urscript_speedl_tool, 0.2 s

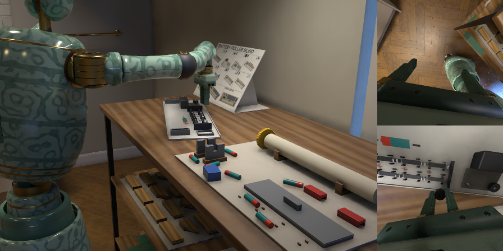R 66 384 1587, 0 100 0, -43 0 90, 24. L -654 314 1733, 0 100 0, 81 0 -59, 110. Base. Camera 442, 0 30 95, 100 1 0

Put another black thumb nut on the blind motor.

speedl(in_tool([0.000, 0.000, 0.000, 0.00, 0.00, 0.00]), a=5) # right
rq_move(224) # right
speedl(in_tool([0.000, 0.000, 0.000, 0.00, 0.00, 0.00]), a=5) # left
rq_move(0) # left
set_base([0.090, 0.131, -0.01])
